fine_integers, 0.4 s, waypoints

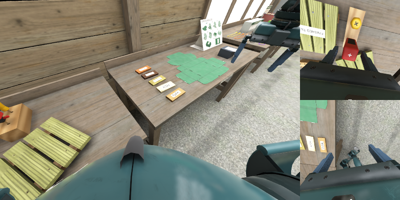R 421 -443 316, 1 1 -100, -64 -77 -1, 110. L 435 643 217, 0 0 -100, 47 -88 0, 70. Base. Camera 108 -10 504, 67 -8 -73, -12 -99 0
42111,-44342,31647,-29467,10593,-72,11000,43522,64321,21715,30442,7666,-59,7024,0,0,0

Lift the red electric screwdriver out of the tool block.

42093,-44344,31653,-29467,10597,-74,11000,43550,64361,15873,30520,7674,-5,7024,-50,-30,-1
